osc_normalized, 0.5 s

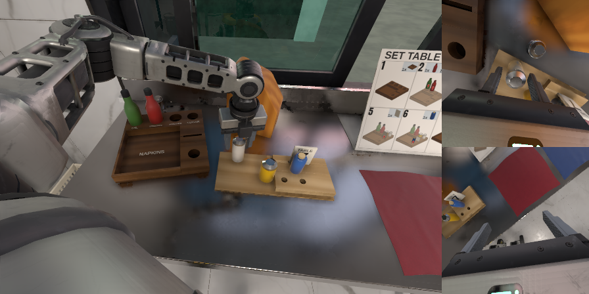R 366 -247 255, 43 0 -90, 0 -100 0, 110. L 465 209 73, 7 6 -100, 66 -75 0, 54. Base. Head 32 47. Camera 108 43 478, 58 37 -73, 54 -84 0

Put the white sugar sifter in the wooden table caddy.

[0.000, 0.000, 0.000, 0.000, 0.000, 0.000, -1.00, -0.004, -0.001, -0.020, 0.003, 0.004, 0.000, 0.41, 0.000, 0.000, 0.000, 0.000, 0.000]
